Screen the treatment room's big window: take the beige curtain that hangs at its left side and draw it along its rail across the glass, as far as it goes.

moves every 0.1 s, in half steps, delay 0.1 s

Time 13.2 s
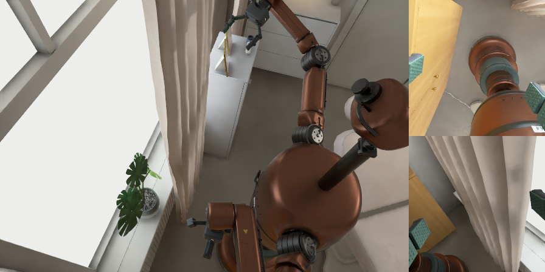C558 R545702504437550441431500573138e640713489 L521761302500600500529500596138e546700216

hold
hold
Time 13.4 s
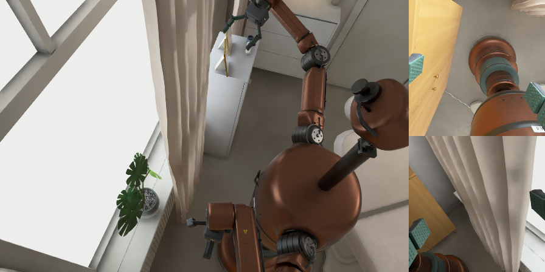C558 R545702504437550441431500573138e640713489 L521761302500600500529500596138e546700216

hold
hold
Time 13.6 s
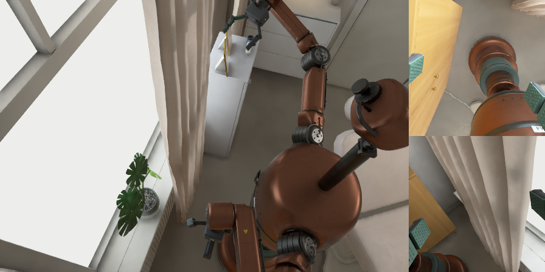C558 R545702504437550441431500573138e640713489 L521761302500600500529500596138e546700216

hold
hold
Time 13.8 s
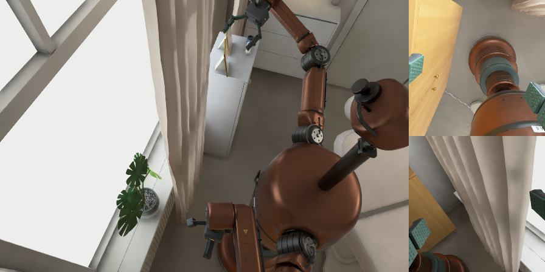C558 R545702504437550441431500573138e640713489 L521761302500600500529500596138e546700216

hold
hold
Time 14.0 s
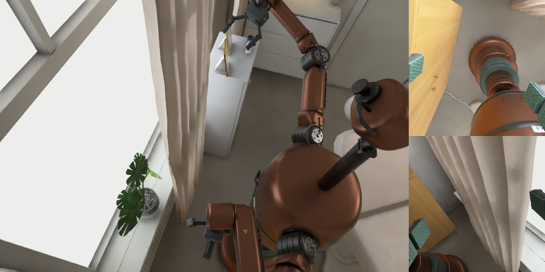C558 R545702504437550441431500573138e640713489 L521761302500600500529500596138e546700216

hold
hold
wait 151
done
